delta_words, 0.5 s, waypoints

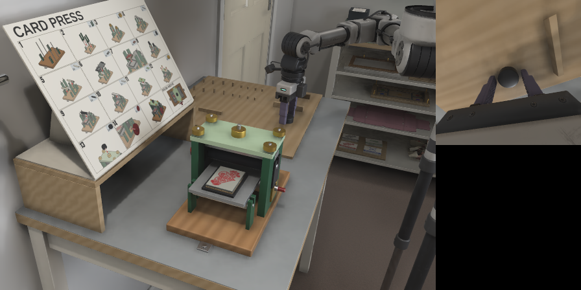R 233 526 1148, 0 100 0, 54 0 84, 54. Base. Camera 550, 2 48 88, 100 -4 0

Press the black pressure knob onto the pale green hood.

R down 1 close 25 B500500500
